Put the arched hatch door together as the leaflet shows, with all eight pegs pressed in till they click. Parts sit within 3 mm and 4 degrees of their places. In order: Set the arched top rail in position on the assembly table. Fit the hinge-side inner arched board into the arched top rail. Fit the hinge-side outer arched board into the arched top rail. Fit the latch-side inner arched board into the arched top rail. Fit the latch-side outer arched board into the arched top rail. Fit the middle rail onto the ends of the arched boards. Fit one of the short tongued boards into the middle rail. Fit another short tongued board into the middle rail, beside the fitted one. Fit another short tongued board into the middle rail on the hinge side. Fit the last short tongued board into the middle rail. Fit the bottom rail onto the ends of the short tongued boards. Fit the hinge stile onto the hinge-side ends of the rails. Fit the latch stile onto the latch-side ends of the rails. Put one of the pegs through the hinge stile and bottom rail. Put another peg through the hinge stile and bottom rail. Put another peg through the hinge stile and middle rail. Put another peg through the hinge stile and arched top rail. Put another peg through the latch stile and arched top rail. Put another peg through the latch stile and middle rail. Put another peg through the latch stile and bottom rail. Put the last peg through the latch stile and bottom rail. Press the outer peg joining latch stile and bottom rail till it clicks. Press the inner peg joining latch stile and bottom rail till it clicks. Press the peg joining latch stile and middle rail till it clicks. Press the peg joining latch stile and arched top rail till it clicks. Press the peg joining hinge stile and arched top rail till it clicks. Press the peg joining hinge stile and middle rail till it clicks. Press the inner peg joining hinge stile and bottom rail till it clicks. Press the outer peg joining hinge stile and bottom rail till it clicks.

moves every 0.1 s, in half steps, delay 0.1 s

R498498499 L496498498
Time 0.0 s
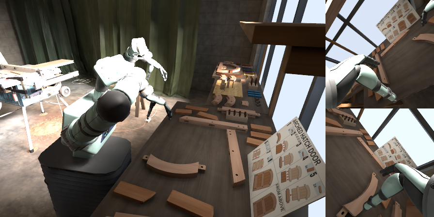C526 R498601437500600500599500484081t513490603i518589604m503590605e467556366 L493578504500600500401500516081t513510603i518411604m503410605e445561573

L497496501
L501492507
L505488518499500497500e495506507
L509484530e489510510
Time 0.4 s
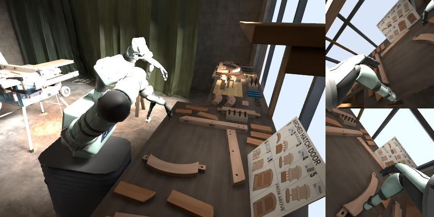C526 R498601437500600500599500484081t513490603i518589604m503590605e467556366 L494577505500600500401500516081t513510603i518411604m503410605e445561573

L513480541500498496500e489516515
L517480551498500495500e489522519
L518480558497502497500e490526522
L520482563497504497500e492530523
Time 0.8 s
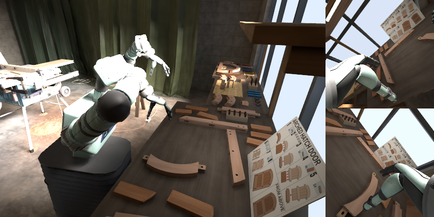C526 R498601437500600500599500484081t513490603i518589604m503590605e467556366 L498574515503600498401503517081t513510603i518411604m503410605e443565577

L523488567496506498500e497534523
L523492567498508499500e504534521
L524498561500510500500
L526502555502512501500e517532516
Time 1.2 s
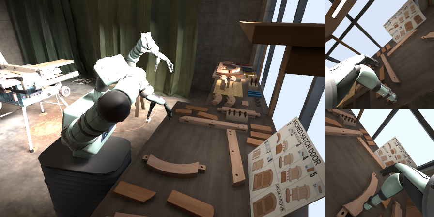C526 R498601437500600500599500484081t513490603i518589604m503590605e467556366 L504572531503600494403504523081t513510603i518411604m503410605e442574583

L527506549504516502500e525530513
L525510537504518502500e528526510
L525510528506516501500e527520508
L521508522506514501500e527514503
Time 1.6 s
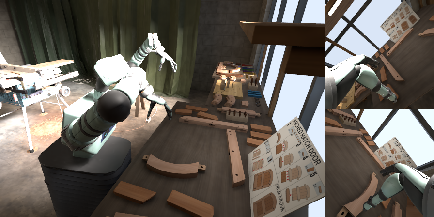C526 R498601437500600500599500484081t513490603i518589604m503590605e467557366 L510574539501600495406503534081t513510603i518411604m503410605e446579585

L518506514506514501500e523510501
L514504508506512501500e520506500
L509502504504508500500e518504499
L503500503502504501500
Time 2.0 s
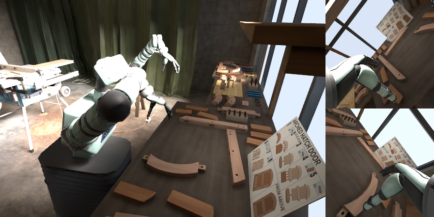C526 R498601437500600500599500484081t513490603i518589604m503590605e467556366 L514576542500600499410500543081t513510603i518411604m503410605e450581586

R496496498 L499498502502502501500
hold
L497496497
hold
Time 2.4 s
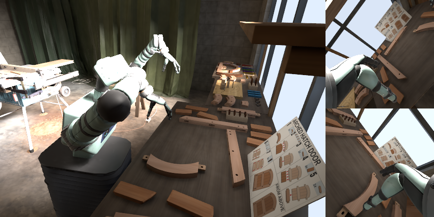C526 R498601437500600500599500484081t513490603i518589604m503590605e467556366 L515576543500600500410500544081t513510603i518411604m503410605e451582586

hold
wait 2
L494494498
L495492496
L495494496
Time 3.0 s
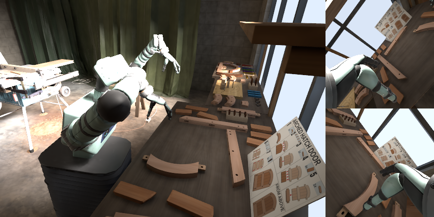C526 R498601437500600500599500484081t513490603i518589604m503590605e467556366 L515576543500600500410500544081t513510603i518411604m503410605e451582586

hold
hold
hold
R496498498502500501500
R493502501505500504500
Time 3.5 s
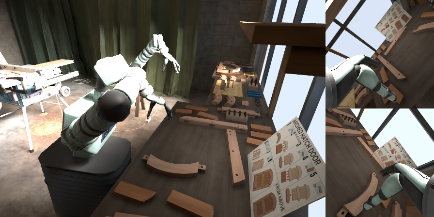C526 R498601437500600500599500484081t513490603i518589604m503590605e467556366 L514576543500600500410500544081t513510603i518411604m503410605e451582586

R488508508511502509500e502504496
R483512514518504514500e499504493
R476512520526506520500e500510489
R469514526534510528500e502514486
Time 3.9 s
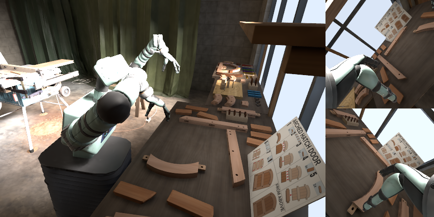C526 R495604440491599511598511482081t513490603i518589604m503590605e467557365 L514576543500600500410500544081t513510603i518411604m503410605e451582586

R462512532540514533500e501514483
R455508539546518540500e502516481
R450498546553524549500e502520481
R447486551558532558500e501522478
